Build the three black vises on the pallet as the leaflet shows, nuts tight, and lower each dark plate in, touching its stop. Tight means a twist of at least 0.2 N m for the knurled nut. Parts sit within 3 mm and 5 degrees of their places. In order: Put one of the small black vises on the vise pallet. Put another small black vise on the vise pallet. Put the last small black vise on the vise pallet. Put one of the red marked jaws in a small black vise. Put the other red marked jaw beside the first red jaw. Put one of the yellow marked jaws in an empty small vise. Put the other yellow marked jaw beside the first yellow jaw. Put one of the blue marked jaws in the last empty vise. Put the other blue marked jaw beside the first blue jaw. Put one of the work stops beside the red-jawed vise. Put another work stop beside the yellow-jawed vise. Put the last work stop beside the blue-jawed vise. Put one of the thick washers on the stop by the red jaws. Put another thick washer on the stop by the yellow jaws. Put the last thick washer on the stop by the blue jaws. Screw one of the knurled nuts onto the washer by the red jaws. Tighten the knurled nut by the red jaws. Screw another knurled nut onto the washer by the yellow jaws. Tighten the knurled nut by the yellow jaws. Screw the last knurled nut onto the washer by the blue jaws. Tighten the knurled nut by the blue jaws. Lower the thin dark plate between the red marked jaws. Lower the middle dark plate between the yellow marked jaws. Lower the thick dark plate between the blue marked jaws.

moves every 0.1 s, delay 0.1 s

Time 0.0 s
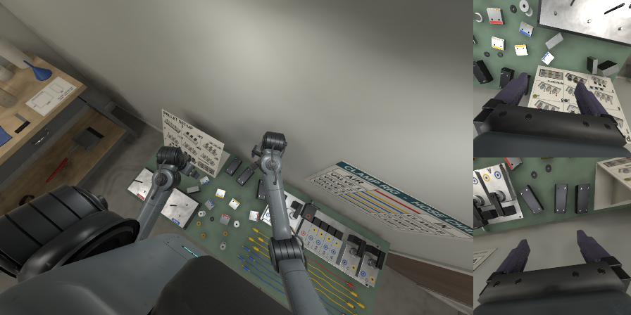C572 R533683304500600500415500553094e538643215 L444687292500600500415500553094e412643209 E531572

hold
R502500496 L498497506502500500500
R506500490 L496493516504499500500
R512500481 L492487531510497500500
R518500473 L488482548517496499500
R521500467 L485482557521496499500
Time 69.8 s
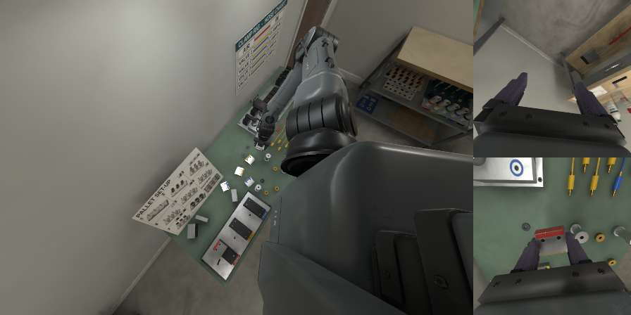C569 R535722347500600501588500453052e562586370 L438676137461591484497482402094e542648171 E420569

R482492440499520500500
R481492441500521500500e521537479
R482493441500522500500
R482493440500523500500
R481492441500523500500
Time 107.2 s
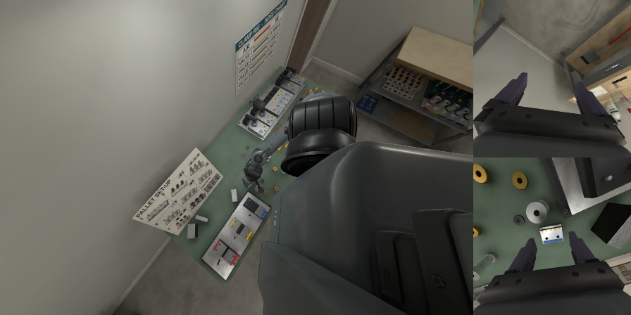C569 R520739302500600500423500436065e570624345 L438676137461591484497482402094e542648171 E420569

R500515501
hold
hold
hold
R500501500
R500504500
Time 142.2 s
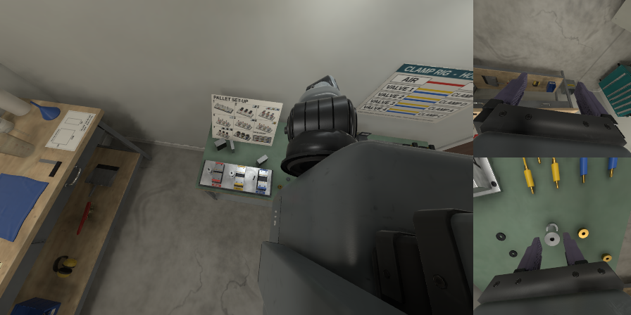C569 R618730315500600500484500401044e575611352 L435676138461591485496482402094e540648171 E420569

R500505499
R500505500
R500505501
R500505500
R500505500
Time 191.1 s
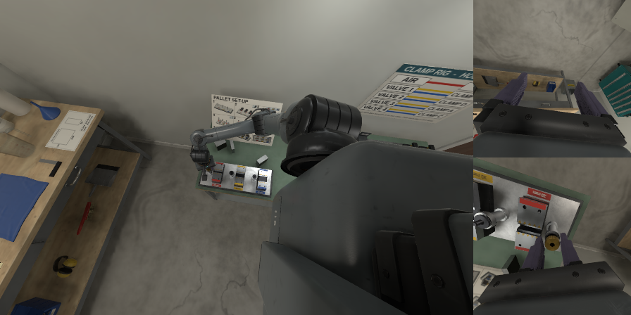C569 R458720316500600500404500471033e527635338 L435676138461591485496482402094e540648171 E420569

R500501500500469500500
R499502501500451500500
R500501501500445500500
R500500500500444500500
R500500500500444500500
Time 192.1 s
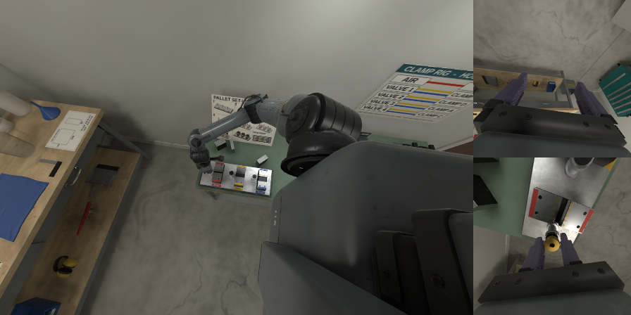C569 R458721316500600500553500415033e519624349 L435676138461591485496482402094e540648171 E420569

R500499500500444500500
R500499500500444500500
R500500500500444500500
R500500500500444500500
R500500500500444500500
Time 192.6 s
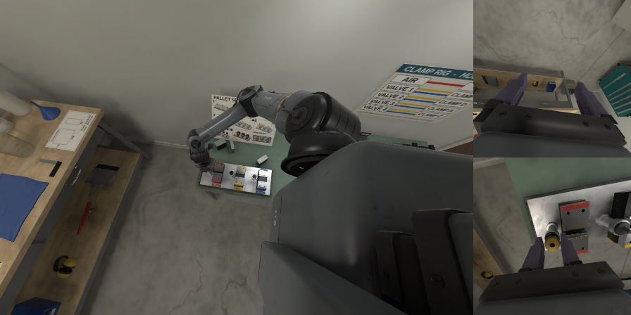C569 R458721316500600500600500507033e514618353 L435676138461591485496482402094e540648171 E420569

R500500500500444500500
R500500500500444500500
R500500500500444500500e488488504
R500500500500444500500
R500500500500444500500
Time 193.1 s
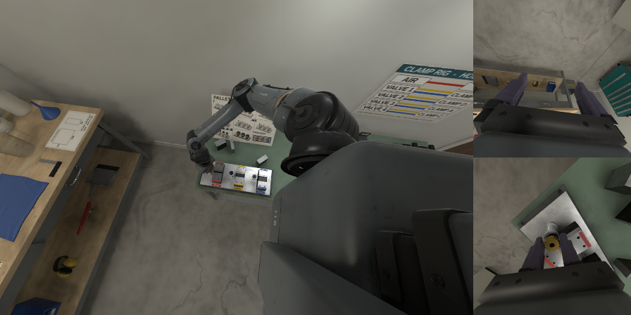C569 R458721316500600500541500591033e508612355 L435676138461591485496482402094e540648171 E420569

R501500500500443500500
R500500500500444500500
R499500500500444500500
R499500499500444500500
R500499500500444500500
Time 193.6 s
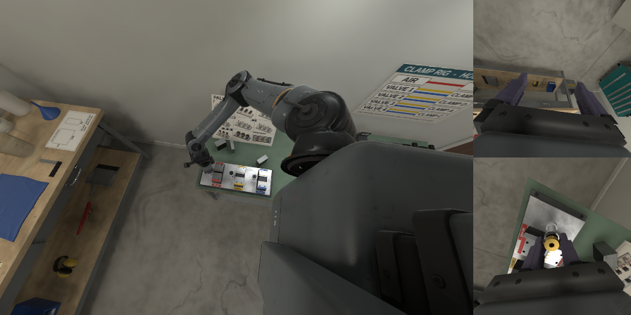C569 R458721316500600500438500579033e504607356 L435676138461591485496482402094e540648171 E420569

R500499500500453500467
R500500500500475500500
hold
R500500500500499500500
hold
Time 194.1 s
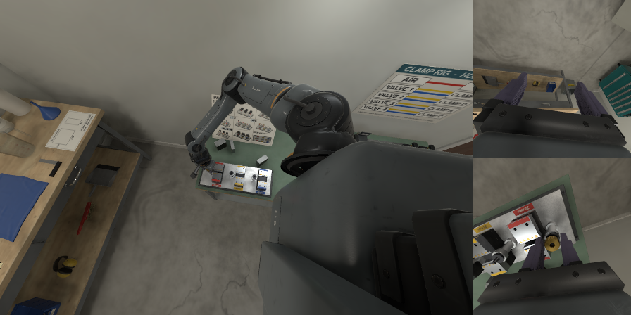C569 R458721316500600500406500535026e502605356 L435676138461591485496482402094e540648171 E420569

hold
R500500500500509500500
R500500500500531500500
R500500500500549500500
R500500500500556500500
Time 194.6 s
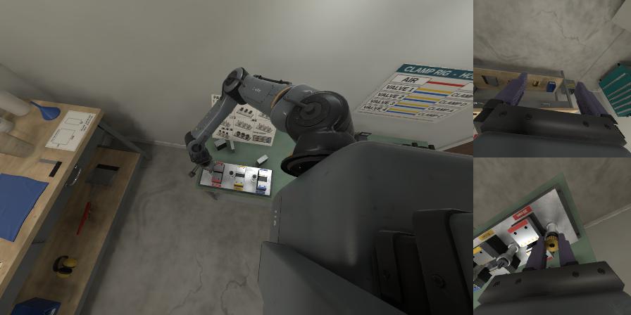C569 R458721316500600500422500562026e504607356 L435676138461591485496482402094e540648171 E420569

R500500500500557500500
R500500500500556500500
R500500500500556500500
R500500500500556500500
R500500500500556500500
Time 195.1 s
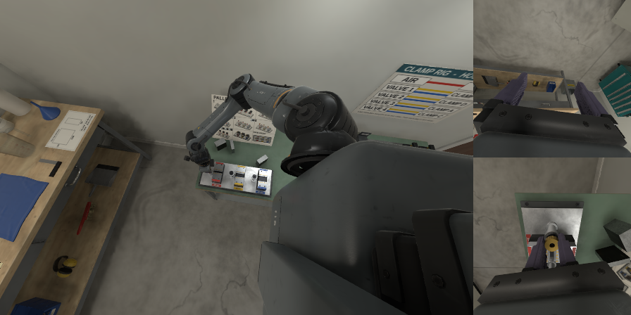C569 R458721316500600500519500598026e509613354 L435676138461591485496482402094e540648171 E420569

R500500500500556500500
R500500500500556500500
R500500500500556500500e507507497
R500500500500557500500
R500500500500556500500
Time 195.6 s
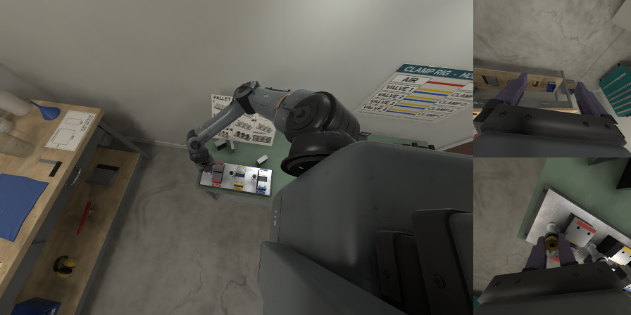C569 R458721316500600500596500530026e513618352 L435676138461591485496482402094e540648171 E420569

R500500500500556500500
R500500500500556500500
R500500500500556500500
R500500500500556500500
R500500500500557500500
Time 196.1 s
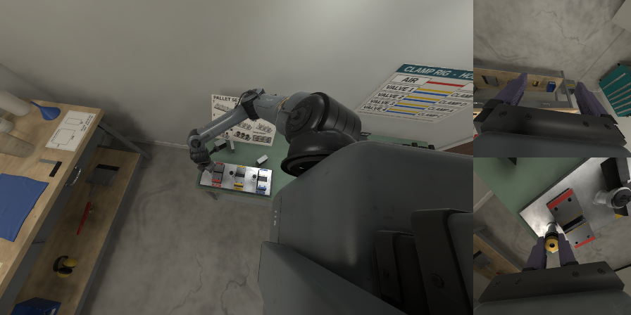C569 R458721316500600500571500429026e519624349 L435676138461591485496482402094e540648171 E420569

R500500500500556500500
R500500500500556500500
R500500500500556500500
R500500500500556500500e507510491
R500500500500556500500
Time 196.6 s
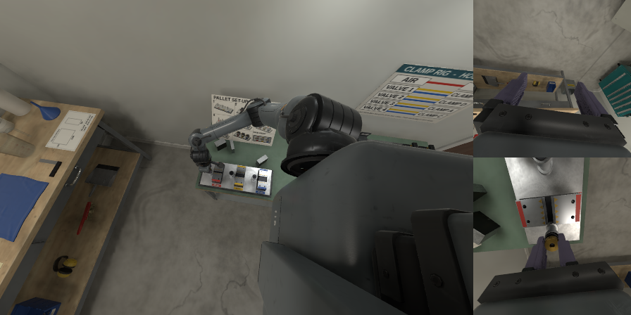C569 R458721316500600500471500404026e524630344 L435676138461591485496482402094e540648171 E420569

R500500500500557500500
R500500500500557500500
R500500500500547500500
R500500500500525500500
hold
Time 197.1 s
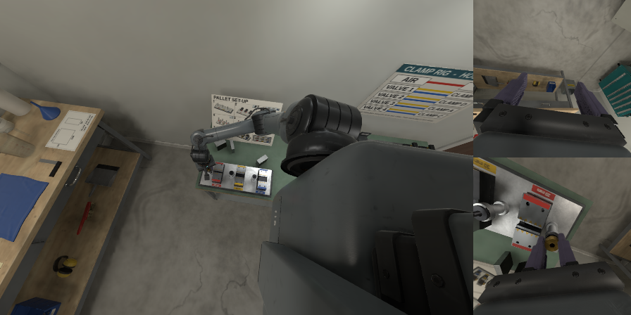C569 R458721316500600500405500470026e528636338 L435676138461591485496482402094e540648171 E420569

hold
R500500500500500500515
R500500500500500500508
hold
hold
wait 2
